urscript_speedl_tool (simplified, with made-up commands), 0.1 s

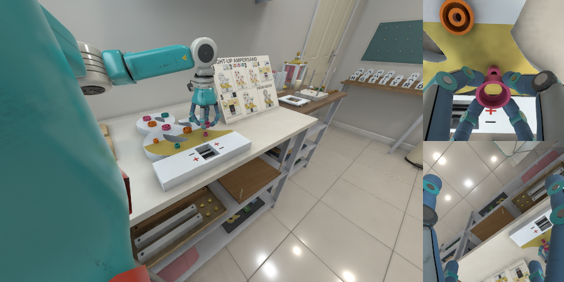R 186 -65 120, 0 100 0, -62 0 78, 126, tips 0 -73 123, 72 0 123, 0 72 123, -72 0 123. L -22 232 452, 0 100 1, 14 -1 99, 31, tips 0 22 123, 22 0 122, 0 -23 123, -23 0 123. Base. Head 52 34. Camera 318, 0 57 82, 100 0 0

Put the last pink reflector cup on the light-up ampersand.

right: speedl(in_tool([0.000, 0.000, 0.000, 0.00, 0.00, 0.00]), a=5)
right: rq_move(0)
right: set_thumb([0.000, 0.000, 0.000])
right: set_index([0.000, 0.000, 0.000])
right: set_middle([0.000, 0.000, 0.000])
right: set_ring([0.000, 0.000, 0.000])
left: speedl(in_tool([-0.001, 0.000, 0.093, 0.00, 0.01, -0.09]), a=5)
left: rq_move(221)
left: set_thumb([0.000, 0.000, 0.000])
left: set_index([0.000, 0.000, 0.000])
left: set_middle([0.000, 0.000, 0.000])
left: set_ring([0.000, 0.000, 0.000])
set_base([0.000, 0.000, 0.00])
set_head([0.00, 0.00])
